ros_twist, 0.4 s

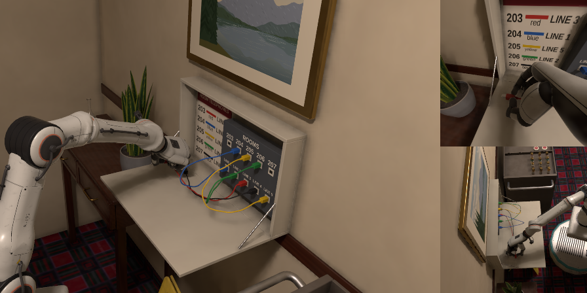R 530 560 42, -13 53 -84, 97 23 -1, 0, tips 24 49 154, 27 78 157, 9 62 91, -14 58 81, -31 59 73. Base. Camera 298 -845 821, 27 86 -44, 96 -26 7

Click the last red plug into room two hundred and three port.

twist: {linear: {x: -0.009, y: -0.039, z: 0.096}, angular: {x: 0.11, y: 0.26, z: -0.18}}
gripper: {position: 0.000}
thumb: {thumb_x: 0.004, thumb_y: -0.001, thumb_z: -0.002}
index: {index_x: 0.000, index_y: 0.000, index_z: 0.000}
middle: {middle_x: 0.000, middle_y: 0.003, middle_z: -0.004}
ring: {ring_x: -0.002, ring_y: 0.007, ring_z: -0.003}
little: {little_x: 0.000, little_y: 0.000, little_z: 0.000}
cmd_vel: {linear: {x: 0.000, y: 0.000}, angular: {z: 0.000}}
